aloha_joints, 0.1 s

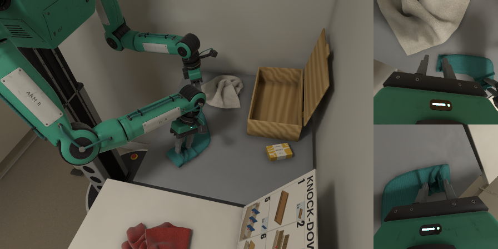R joints 23 9 -58 78 22 -105 86, 427 -78 856, -19 -30 -93, -52 -77 36, 40. L joints -7 8 -15 107 5 -92 39, 419 200 901, 10 0 -99, 39 -92 4, 36. Torso joints 913. Camera 706 -623 1616, -29 63 -72, 95 28 -13
[-0.124, 0.147, -0.256, 1.870, 0.085, -1.609, 0.686, 0.33, 0.394, 0.164, -1.005, 1.368, 0.383, -1.826, 1.499, 0.36, 0.913]

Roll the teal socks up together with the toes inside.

[-0.121, 0.146, -0.268, 1.869, 0.083, -1.610, 0.679, 0.33, 0.359, 0.292, -1.035, 1.625, 0.346, -1.753, 1.481, 0.36, 0.913]
